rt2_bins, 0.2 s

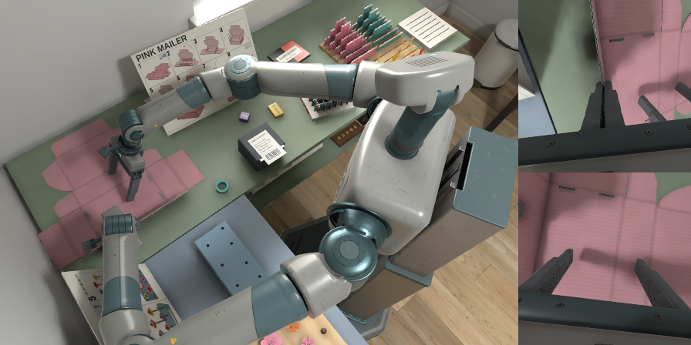R 771 171 38, 20 37 -91, 88 -47 0, 109. L 666 299 53, 36 -20 -91, 81 -43 41, 3. Base. Camera 162 520 1185, 17 -44 -88, -91 -41 3

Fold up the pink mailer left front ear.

0 127 128 128 128 128 128 38 127 127 128 128 128 128 255 128 128 128
